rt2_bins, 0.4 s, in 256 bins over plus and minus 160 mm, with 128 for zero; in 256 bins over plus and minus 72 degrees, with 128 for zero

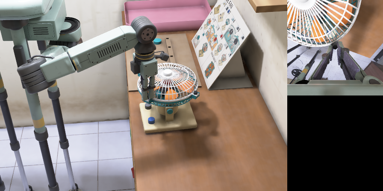R 539 -246 192, 1 0 -100, 45 -89 0, 12. Base. Camera 578 -1473 1084, -3 81 -59, 100 2 -3

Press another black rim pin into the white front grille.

0 128 128 118 128 128 128 255 128 128 128
